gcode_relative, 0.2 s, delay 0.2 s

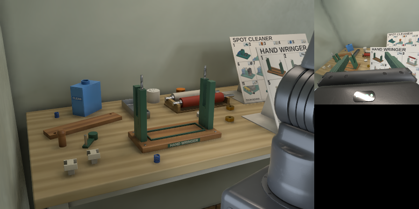R 205 -373 1180, 98 10 -17, 8 -99 -10, 110. Base. Camera -160 549 1230, 74 -60 -32, -63 -78 0

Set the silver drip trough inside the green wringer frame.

G91 G1 X44.1 Y22.3 Z-9.0 A-6.4 B0.6 C9.3 S82.0
M100 (base) 0.3 -0.2 0.0
